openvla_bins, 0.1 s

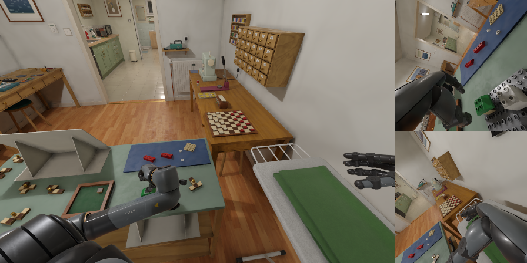R 366 90 356, -78 13 62, 57 -27 78, 96, tips 17 -13 122, 29 106 124, 6 107 125, -18 107 121. L -222 225 670, -49 74 46, 38 66 -65, 29, tips 16 -15 124, 26 -78 126, 6 -44 75, -13 -40 66. Camera 683, 0 -80 -60

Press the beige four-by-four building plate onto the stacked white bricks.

128 128 128 128 128 128 255 128 128 128 128 128 128 128 128 128 128 128 128 128 128 128 128 128 128 161 128 135 127 129 122 127 128 128 128 128 128 128
